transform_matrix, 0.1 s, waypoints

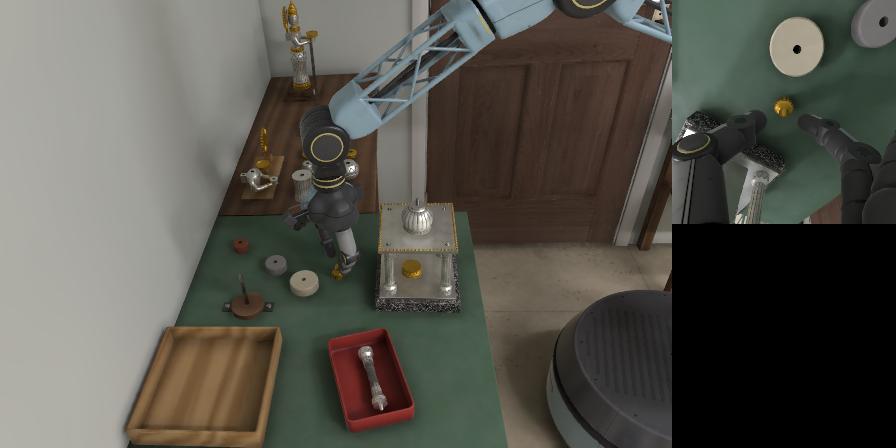R 819 393 57, 0 0 -100, 71 -71 0, 33, tips 0 -31 176, 30 123 159, 0 25 178, -30 125 157. Camera 512 1175 808, 28 -73 -62, -95 -30 -8
matrix: 0.706 0.708 0.005 0.819 0.708 -0.706 0.005 0.393 0.007 0.000 -1.000 0.057; gripper: 0.033; thumb: 0.000 -0.031 0.176; index: 0.030 0.123 0.159; middle: 0.000 0.025 0.178; ring: -0.030 0.125 0.157

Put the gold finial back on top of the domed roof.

matrix: 0.706 0.708 0.012 0.819 0.708 -0.706 0.008 0.394 0.014 0.002 -1.000 0.027; gripper: 0.036; index: 0.030 0.125 0.156; middle: 0.000 0.029 0.178; ring: -0.030 0.125 0.156
